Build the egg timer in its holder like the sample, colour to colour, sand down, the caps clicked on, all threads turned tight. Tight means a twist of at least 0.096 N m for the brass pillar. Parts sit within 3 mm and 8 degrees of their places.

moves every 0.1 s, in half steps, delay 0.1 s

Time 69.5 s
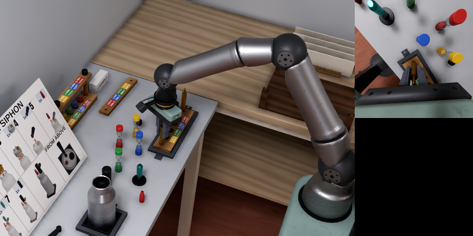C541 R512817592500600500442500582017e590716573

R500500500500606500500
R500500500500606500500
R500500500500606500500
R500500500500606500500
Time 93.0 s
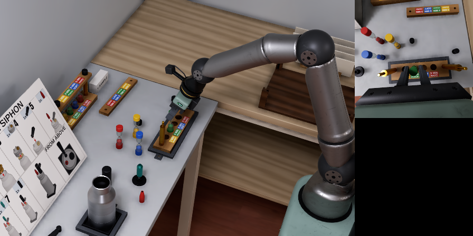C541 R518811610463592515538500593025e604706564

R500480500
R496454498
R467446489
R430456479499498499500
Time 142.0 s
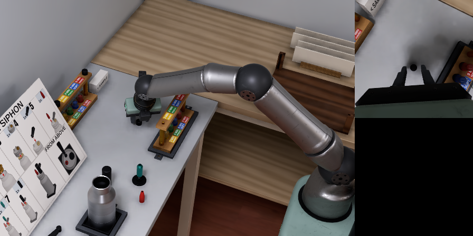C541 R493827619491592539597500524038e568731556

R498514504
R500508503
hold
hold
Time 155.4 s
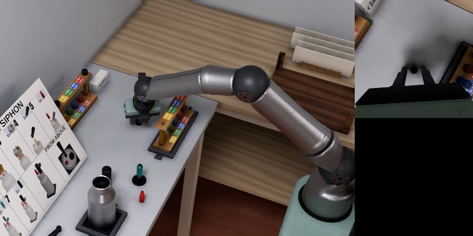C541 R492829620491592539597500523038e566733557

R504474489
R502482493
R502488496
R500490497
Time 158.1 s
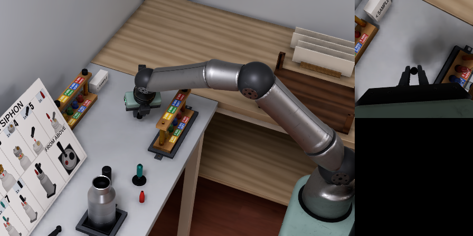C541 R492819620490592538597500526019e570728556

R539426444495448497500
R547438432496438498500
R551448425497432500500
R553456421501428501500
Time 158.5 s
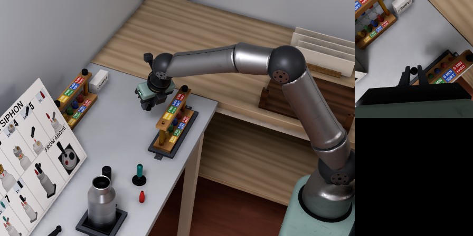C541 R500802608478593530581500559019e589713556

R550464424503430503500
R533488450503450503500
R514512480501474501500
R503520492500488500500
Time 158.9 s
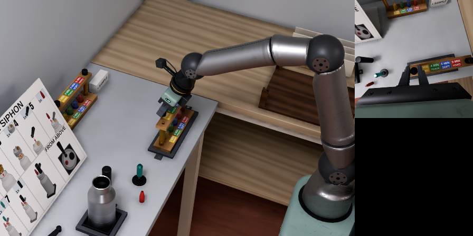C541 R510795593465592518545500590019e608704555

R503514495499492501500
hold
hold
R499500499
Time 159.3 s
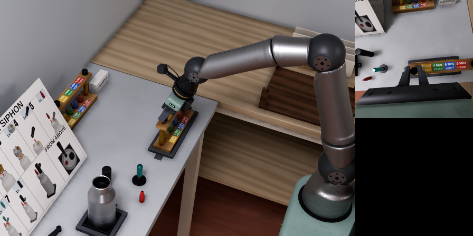C541 R511798592463592515538501592019e609703555

hold
hold
hold
R499504501
R496508501
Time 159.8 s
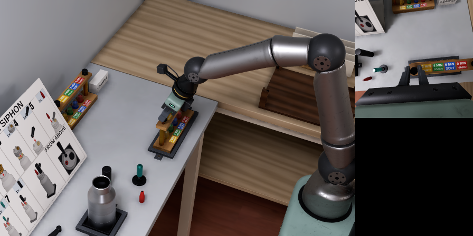C541 R511798592463592515538501592019e608704555

R497512500
R500510500
R500510500
R500510500
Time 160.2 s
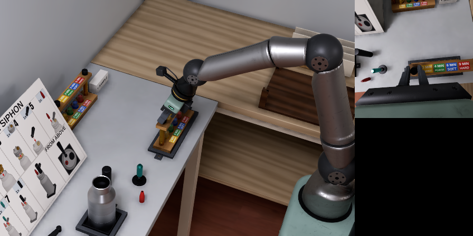C541 R510800592463592515538501592019e607704556

R500512500
R500512500
R500512500
R500516500
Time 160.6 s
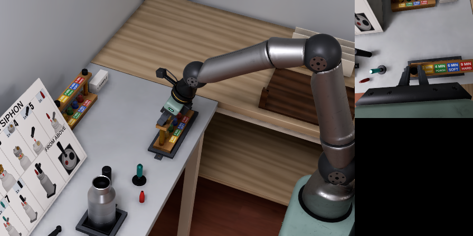C541 R510802592463592515538501592019e606704556

R501520499
R501524499
R501528499
R501532499
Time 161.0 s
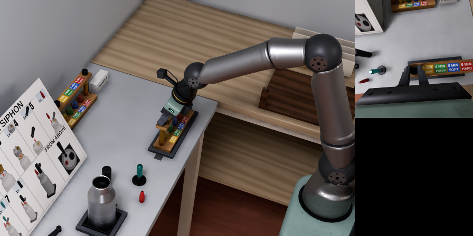C541 R510802592462591515538501592020e606704556

R501532499
R501532499
R501536499499500496500
R497502500500500500500
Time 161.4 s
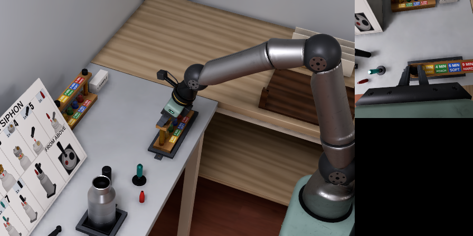C541 R510803592461591516538500592019e606704556

R500502500497500497500
hold
R500502500500500500500
hold
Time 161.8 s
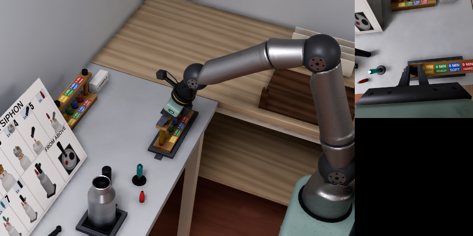C541 R510803592462591515538500592019e606705556

hold
R500502500499500499531
hold
hold
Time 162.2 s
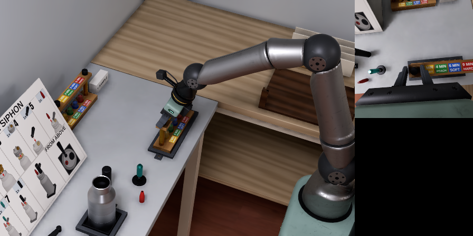C541 R510803592462591515538501592047e606705556

hold
R501502501
R503484500501500499500
R504460502
R520440504501500499500
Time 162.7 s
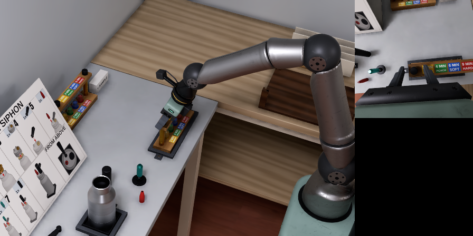C541 R511802592463592515538500592050e606704556

R545430511502500496500
R566436517503500495500
R575450519503502495500
R556480512
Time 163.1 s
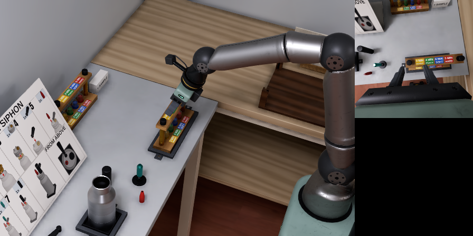C541 R519788594465592517538497592050e618701553

R527510506501500499500
R505522503
R501514501
R503508500
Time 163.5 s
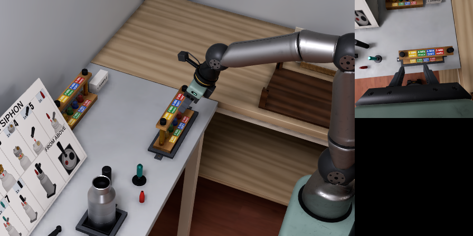C541 R527788596467593518538496592050e624700552

hold
hold
hold
hold
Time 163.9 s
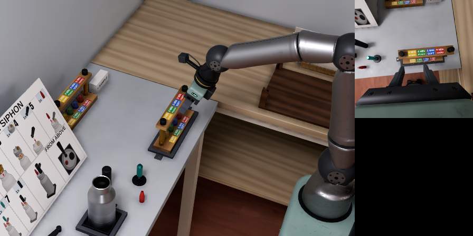C541 R527789596467593518538496592050e623700552

hold
hold
hold
hold
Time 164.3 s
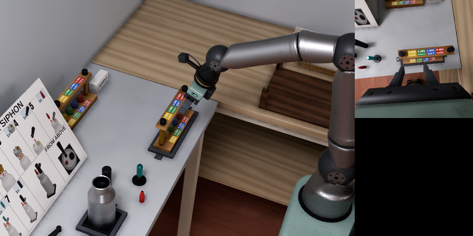C541 R527789596467593518538496592050e623700552

hold
hold
hold
hold
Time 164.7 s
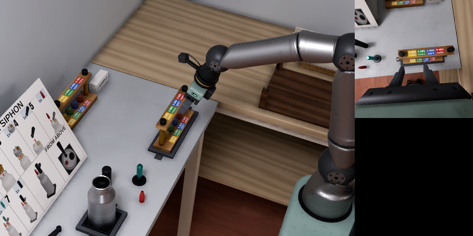C541 R527789596467593518538496592050e623700552

done
